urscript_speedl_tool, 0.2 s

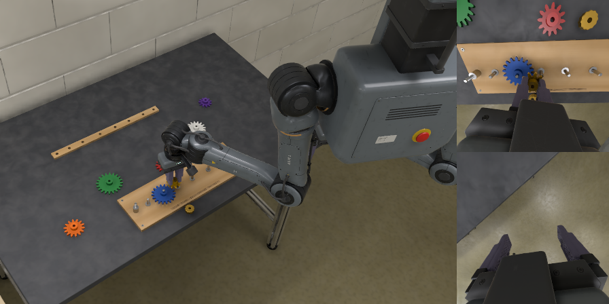R 482 1403 1231, 0 100 0, 97 0 23, 94. L -19 1425 1095, 0 100 0, 89 0 46, 20. Base. Camera 2342, 8 76 65, 99 -11 0

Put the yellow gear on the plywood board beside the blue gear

speedl(in_tool([0.000, 0.000, 0.000, 0.00, 0.00, 0.00]), a=5) # right
rq_move(0) # right
speedl(in_tool([0.036, 0.081, 0.032, 0.01, 0.00, 0.11]), a=5) # left
rq_move(255) # left
set_base([0.000, 0.000, 0.00])
